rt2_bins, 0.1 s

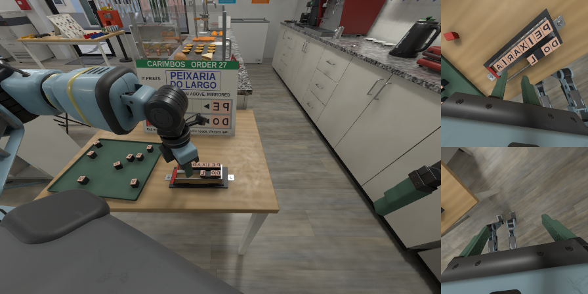R 400 -220 214, 0 0 -100, 0 -100 0, 110. L 410 237 77, 1 1 -100, -47 -88 -1, 30. Base. Camera 211 33 440, 64 29 -71, 41 -91 0

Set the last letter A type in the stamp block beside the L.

0 128 128 128 128 128 128 0 123 136 128 127 127 163 185 128 128 128
